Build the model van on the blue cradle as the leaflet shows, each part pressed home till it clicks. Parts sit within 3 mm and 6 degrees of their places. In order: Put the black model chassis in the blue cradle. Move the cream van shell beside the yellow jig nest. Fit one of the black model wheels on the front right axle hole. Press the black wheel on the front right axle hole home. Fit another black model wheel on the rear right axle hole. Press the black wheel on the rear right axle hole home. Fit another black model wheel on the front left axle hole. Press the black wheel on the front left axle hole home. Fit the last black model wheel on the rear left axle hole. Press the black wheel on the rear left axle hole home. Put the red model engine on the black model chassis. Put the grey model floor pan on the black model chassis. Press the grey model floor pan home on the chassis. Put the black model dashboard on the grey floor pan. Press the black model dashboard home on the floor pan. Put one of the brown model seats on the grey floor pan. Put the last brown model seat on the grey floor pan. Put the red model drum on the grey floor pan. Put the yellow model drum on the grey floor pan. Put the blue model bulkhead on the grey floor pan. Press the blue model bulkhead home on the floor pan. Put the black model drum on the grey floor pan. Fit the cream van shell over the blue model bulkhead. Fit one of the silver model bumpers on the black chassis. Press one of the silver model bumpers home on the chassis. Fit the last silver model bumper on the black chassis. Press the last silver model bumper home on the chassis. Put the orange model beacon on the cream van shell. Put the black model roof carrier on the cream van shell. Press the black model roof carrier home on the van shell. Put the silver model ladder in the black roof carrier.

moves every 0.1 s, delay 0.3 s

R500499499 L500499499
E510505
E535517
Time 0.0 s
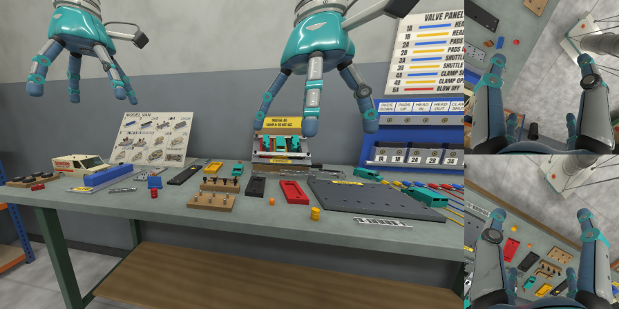C513 R527505307499600500409500541126t500427623i572500623m500572623r428500623e584460263 L435492327500600500592500460126t500573623i573500623m500427623r427500623e374451292 E523513

E567533
E592545
E600549
E586542
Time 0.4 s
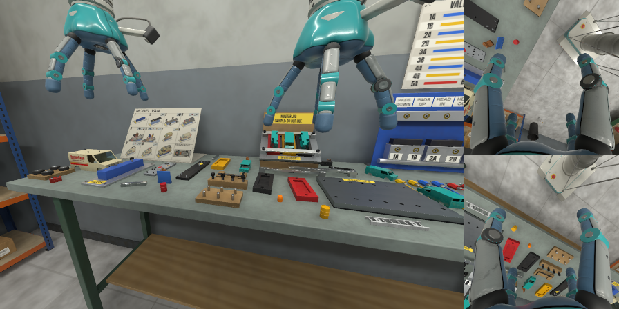C516 R536503302499600500414500551126t500427623i572500623m500572623r428500623e588458252 L448490334500600500586500449126t500573623i573500623m500427623r427500623e383450306 E530516

E556527
hold
hold
hold
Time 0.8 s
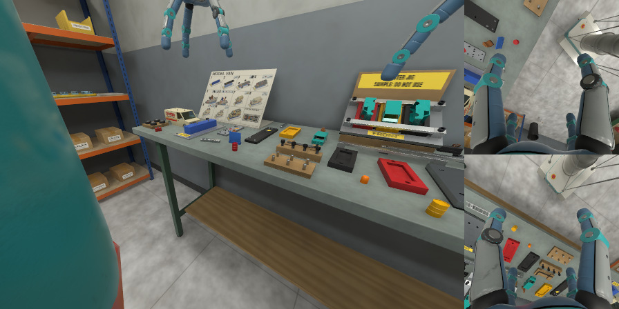C527 R562499283499600500439500579126t500427623i572500623m500572623r428500623e591454218 L491486345500600500561500421126t500573623i573500623m500427623r427500623e420445344 E552527

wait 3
E498500
E484500
E459500
E426500
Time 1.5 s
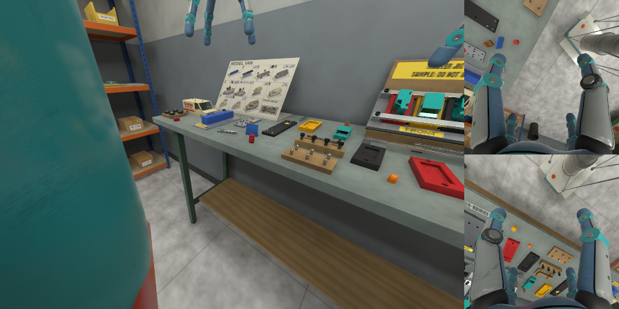C528 R564499281499600500442500582126t500427623i572500623m500572623r428500623e591454214 L496485345500600500559500419126t500573623i573500623m500427623r427500623e425445346 E554528

E394500
E369500
E354500
E350500
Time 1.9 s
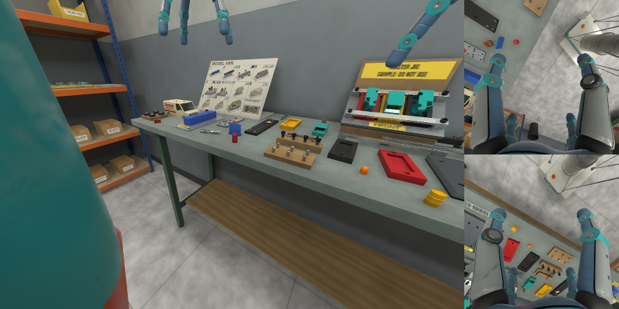C528 R552499293499600500427500568126t500427623i572500623m500572623r428500623e591454233 L472485342500600500573500432126t500573623i573500623m500427623r427500623e402445329 E543528

E357500
E376500
E403500
E438500
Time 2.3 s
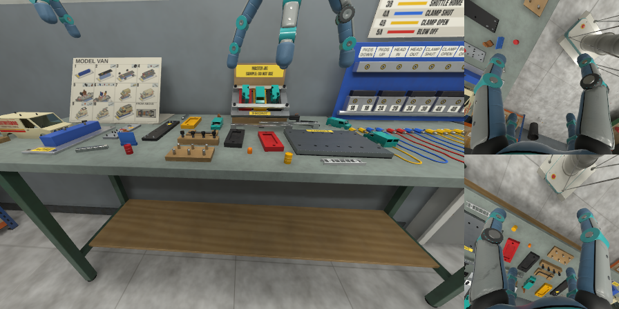C528 R503499311500600500401500513126t500427623i572500623m500572623r428500623e570454286 L409485305500600500599500488126t500573623i573500623m500427623r427500623e360445254 E507528

hold
hold
hold
hold
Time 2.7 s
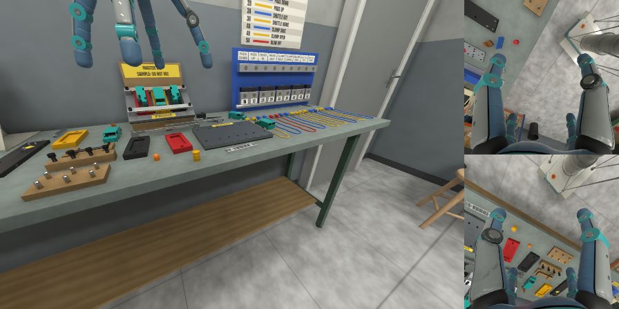C528 R469499306500600499404500473126t500427623i572500623m500572623r428500623e541454309 L386485264500600500596500528126t500573623i573500623m500427623r427500623e361445197 E484528

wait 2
R500498499 L500498499
R500495499e498504501 L500495499e499500501
R500488499e497507502 L500488499e497498502
R500480499e495505501 L500480499e496495504
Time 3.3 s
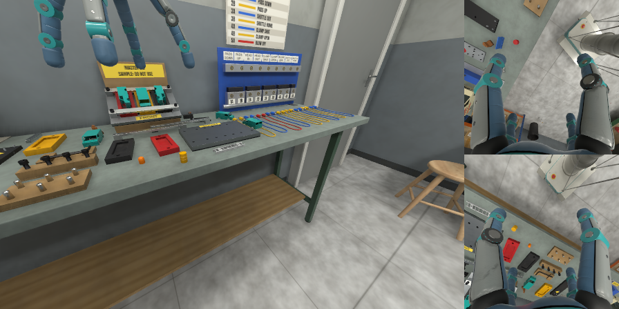C528 R467499306500600499404500471126t500427623i572500623m500572623r428500623e539453310 L385485261500600500595500530126t500573623i573500623m500427623r427500623e361445194 E482528

R500476499e495500500 L501476499e496494505
R501477499e495498499 L501477499e496495506
R501481499e495498499 L500481499e496496506
R500488499e496501499 L500488500e496497504
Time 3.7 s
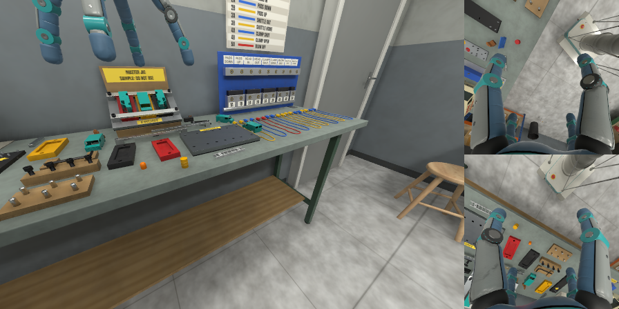C528 R467497306500600499404499471126t500427623i572500623m500572623r428500623e537461310 L385484261500600500595500530126t500573623i573500623m500427623r427500623e360449196 E482528

Re497504499 Le497501503
hold
hold
hold
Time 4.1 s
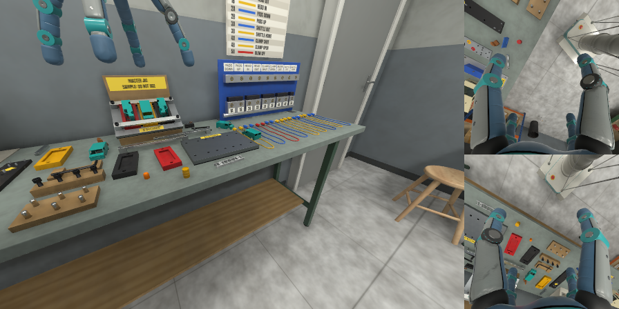C528 R467499306500600499404499471126t500427623i572500623m500572623r428500623e535468310 L385486261500600500595500530126t500573623i573500623m500427623r427500623e358455198 E482528

hold
R513499501e515494506 L501512499
R527500502e529487511 L501527499
R538501503e543483513 L501537498
R545501504e551479511 L501543498
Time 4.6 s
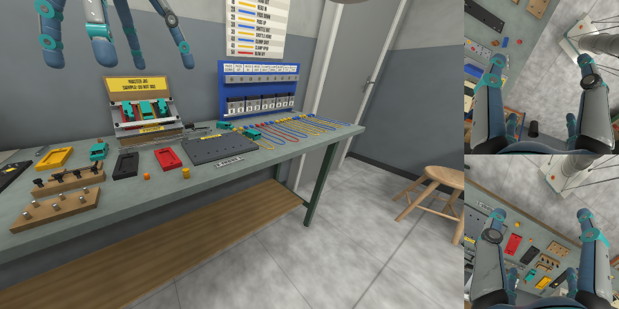C528 R467499306500600499404499471126t500427623i572500623m500572623r428500623e538467311 L385486261500600500595500530126t500573623i573500623m500427623r427500623e358456197 E482528

R553502505e557482508 L501546499
R559503505e560494505 L500545499
R562502506 L501539499
R563502505 L501533499
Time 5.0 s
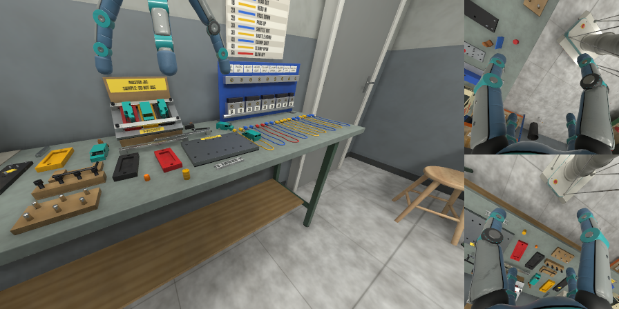C528 R485500307499600500404499471126t500427623i572500623m500572623r428500623e559460316 L385504261500600499595500530126t500573623i573500623m500427623r427500623e358459194 E482528

R560502505 L501526499
R556503505 L500520499
R551502505 L500510499
R546501504
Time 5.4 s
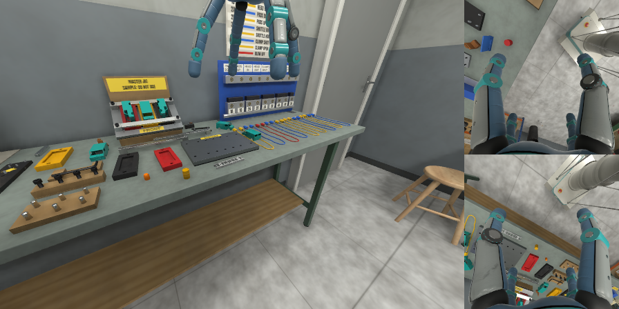C528 R512502310499600500404499471126t500427623i572500623m500572623r428500623e586461314 L385521260500600500595500530126t500573623i573500623m500427623r427500623e357464194 E482528

R539501503
R533501502 L500499499
R526500502
R520500502
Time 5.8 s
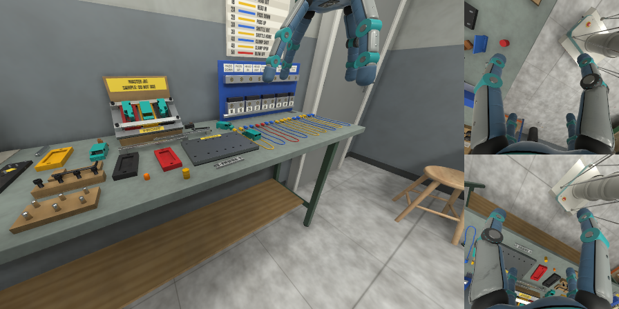C528 R533503312499600500404499471126t500427623i572500623m500572623r428500623e606462306 L385525260500600500595500530126t500573623i573500623m500427623r427500623e357465194 E482528

R511500501
R504499500
hold
hold
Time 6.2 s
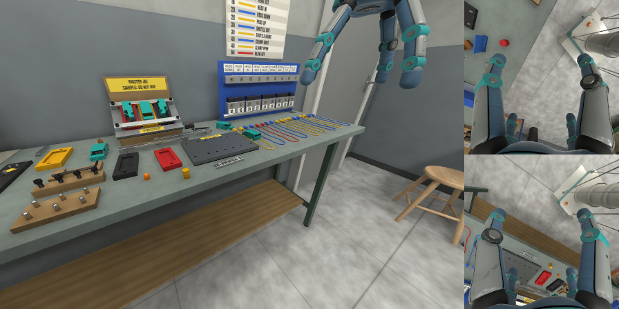C528 R544504313500600500404500471126t500427623i572500623m500572623r428500623e614461300 L385525260500600500595500530126t500573623i573500623m500427623r427500623e357465194 E482528

hold
hold
R500498499 L501497499
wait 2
R500498499
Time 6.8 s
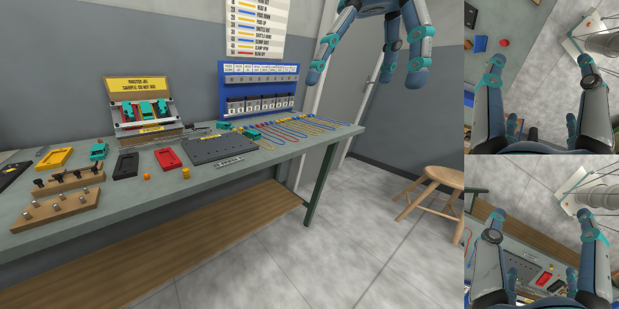C528 R544504313500600500404500471126t500427623i572500623m500572623r428500623e614461300 L385525260500600500595500530126t500573623i573500623m500427623r427500623e357465194 E482528

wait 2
B499500505
B498500513
B497500524
L500498497 B496501534
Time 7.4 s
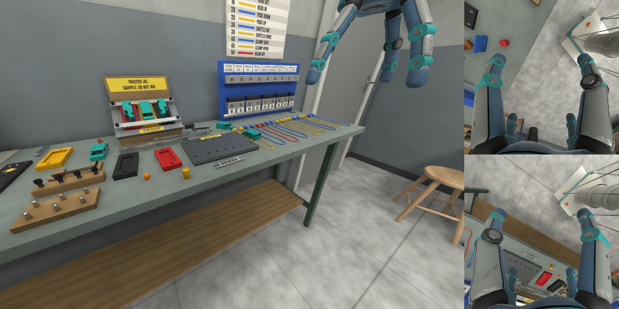C528 R544503312500600500404500471126t500427623i572500623m500572623r428500623e614461300 L385525260500600500595500530126t500573623i573500623m500427623r427500623e357465194 E482528

B495502544
R499499500 B494503552
L499500500 B493503560
L499499499 B493505567
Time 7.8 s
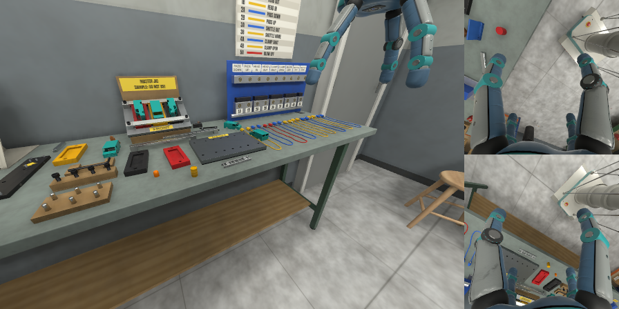C528 R544503312500600500404500471126t500427623i572500623m500572623r428500623e613461302 L385525260500600500595500530126t500573623i573500623m500427623r427500623e357464192 E482528

B492506574
L500499500500499500500 B491508580
R499499500 L500499499 B490510586
B490512591
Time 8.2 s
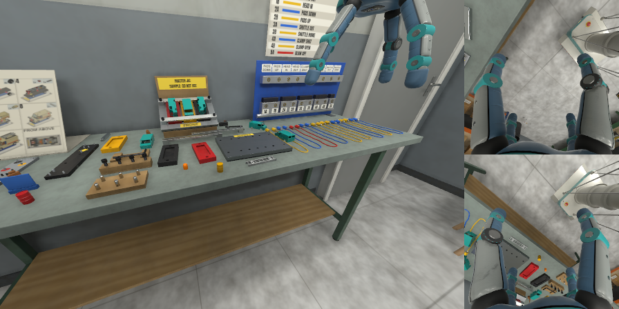C528 R544503312500600500404500471126t500427623i572500623m500572623r428500623e612461303 L385525260500600500595500530126t500573623i573500623m500427623r427500623e357464190 E482528

B490514594
B491516596
B492518596
B492520594
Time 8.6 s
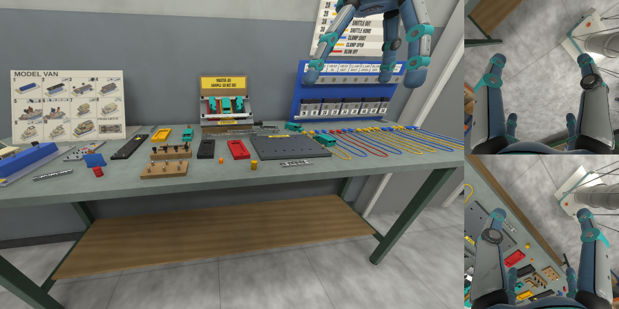C528 R544504313500600500404500471126t500427623i572500623m500572623r428500623e612461303 L385525260500600500595500531126t500573623i573500623m500427623r427500623e358464189 E482528

B493522590
B495523590
L499499500 B497525584
B498527571
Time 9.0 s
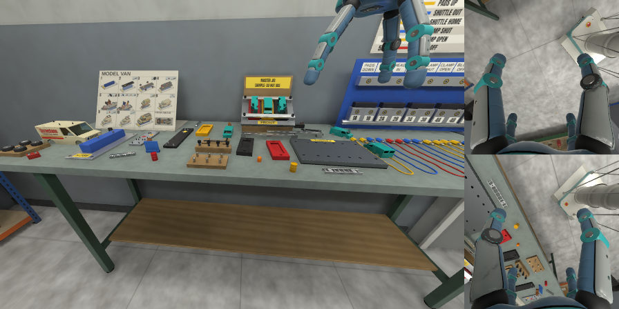C528 R544504313500600500404500471126t500427623i572500623m500572623r428500623e612461303 L385525260500600500595500531126t500573623i573500623m500427623r427500623e358464189 E482528

B498529558
B498530544
L501499500 B499532535
L500499501 B500533528
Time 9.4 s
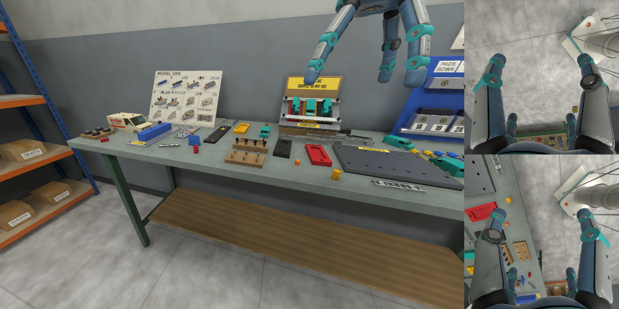C528 R544504313500600500404500471126t500427623i572500623m500572623r428500623e613461302 L385525260500600500595500531126t500573623i573500623m500427623r427500623e357464191 E482528

R500499500 B501534513
L501499501500501500500 B505534498
B514535485
R500499499 B525534460
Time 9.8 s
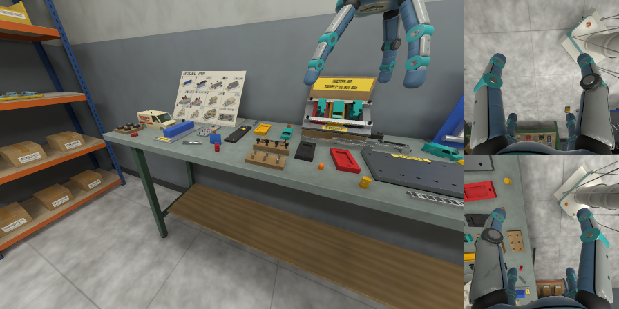C528 R544504313500600500404500471126t500427623i572500623m500572623r428500623e614461301 L385525260500600500595500531126t500573623i573500623m500427623r427500623e357464193 E482528

L499500505 B534533441
L501499505 B544531428
R502498499 L501499501 B552529417
B558525411
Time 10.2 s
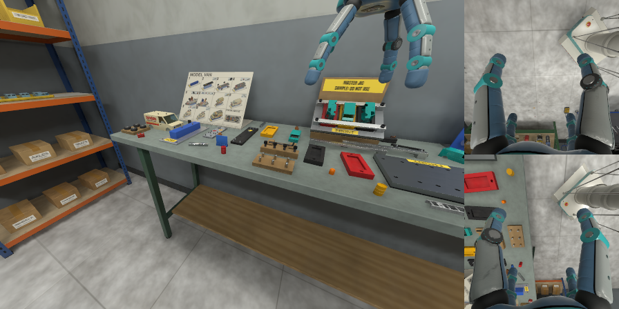C528 R544503312500600500404500471126t500427623i572500623m500572623r428500623e615461301 L385525260500600500595500530126t500573623i573500623m500427623r427500623e356464198 E482528

B563522406
R501500501 B566519402
L501499501 B567516403
B566513406
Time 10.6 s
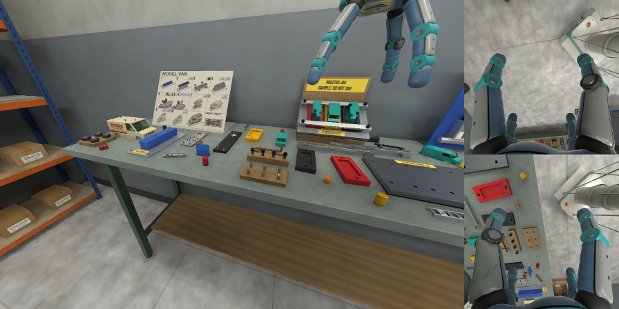C528 R544503312500600500404500471126t500427623i572500623m500572623r428500623e616461301 L385525261500600500595500530126t500573623i573500623m500427623r427500623e355465202 E482528

B561510411
B555507418
B549505429
B540503439
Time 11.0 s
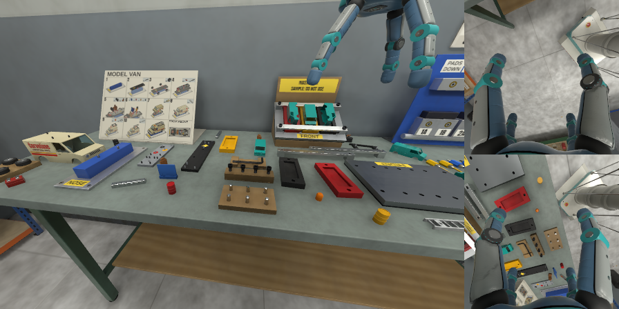C528 R544504312500600499404500471126t500427623i572500623m500572623r428500623e616461299 L385525261500600500595500530126t500573623i573500623m500427623r427500623e355465201 E482528

L501498498 B529502451
B517501467
R501497496501500500500
L500498496
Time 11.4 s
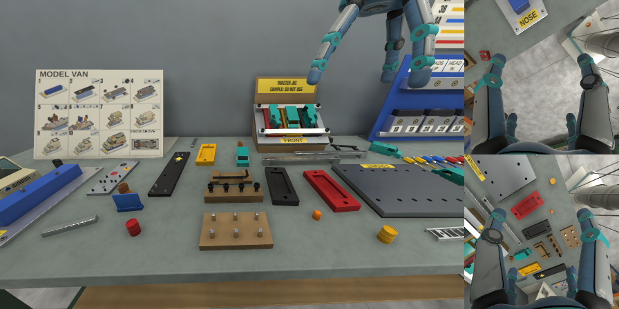C528 R544504312500600499404500471126t500427623i572500623m500572623r428500623e616461299 L385525261500600499595500530126t500573623i573500623m500427623r427500623e356465197 E482528

R499499499 L499499497
hold
hold
hold
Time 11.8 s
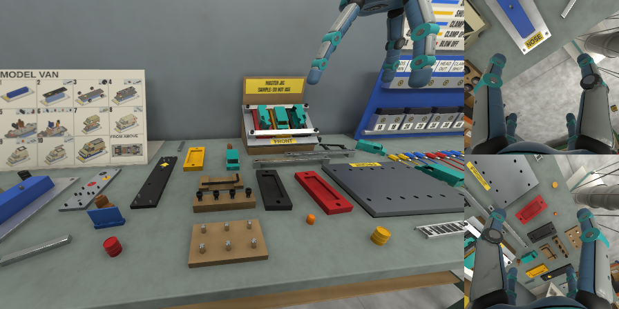C528 R544503312500600500404500471126t500427623i572500623m500572623r428500623e614461300 L385525260500600500595500530126t500573623i573500623m500427623r427500623e357465195 E482528

R501498498
hold
hold
L508502509500502500500t500495500i495500500m500505500r505500500 B500500500
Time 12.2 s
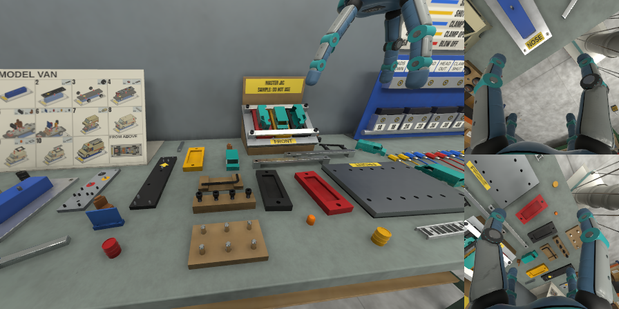C528 R544504312500600500404500471126t500427623i572500623m500572623r428500623e614461300 L385525260500600500595500530126t500573623i573500623m500427623r427500623e357465194 E482528

L517505519500505500500t500488500i488500500m500512500r512500500
L524508528500507500500t500488500i488500500m500512500r512500500
L528509534500510500500t500493500i496500500m500504500r504500500
L534511539500514500500t500493502i487500502m500513502r513500502
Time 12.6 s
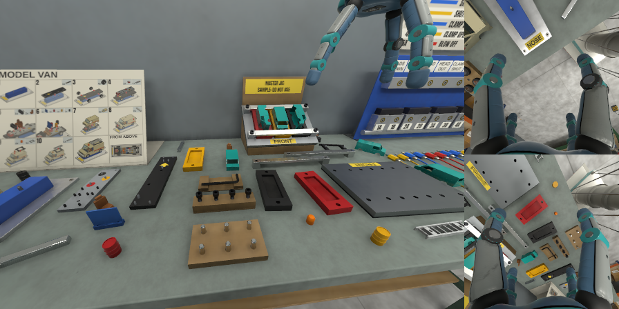C528 R544504312500600500404500471126t500427623i572500623m500572623r428500623e614461300 L387526263500600500596500528125t500569623i569500624m500431624r431500624e356469200 E482528

L538512543500516500500t500504500i498500500m500502500r502500500
L539513545501519500500t500502499i499500499m500501499r501500499
L540513546501521500500t500500499
L541513546501521500500t500489501i484500500m500516500r516500500
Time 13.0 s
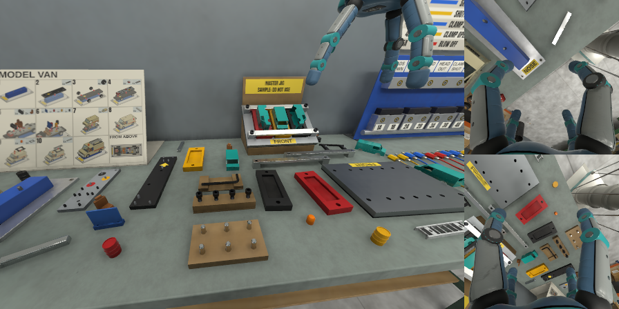C528 R544504312500600500404500471126t500427623i572500623m500572623r428500623e614461300 L401531279500600499599500511101t500558625i557500625m500443625r443500625e361481223 E482528

L540513546501522500500t500475499i465500496m500535496r535500496
L540513546501522500500t500501499i504500499m500496499r496500499
L540513546501521500500
L539513544501519500500i521500500m500479500r479500500
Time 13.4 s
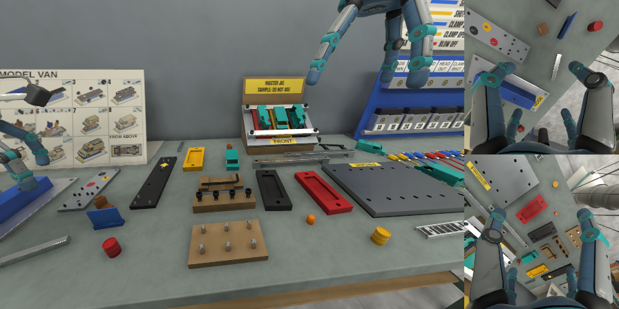C528 R544504312500600500404500471126t500427623i572500623m500572623r428500623e614461300 L418537299500600499598500480090t500554624i549500624m500451624r451500624e375488246 E482528

L536513541501517500500
L532513537501514500500
L528513532501511500500
L524514526501508500500
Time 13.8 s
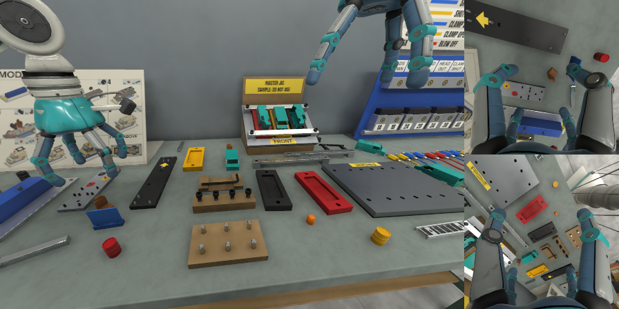C528 R544504312500600500404500471126t500427623i572500623m500572623r428500623e614461300 L435544319500600499587500451100t500558623i556500623m500444623r444500623e395490263 E482528

L518514521501506500500
L511515513
L506515506500502500500
L502509501
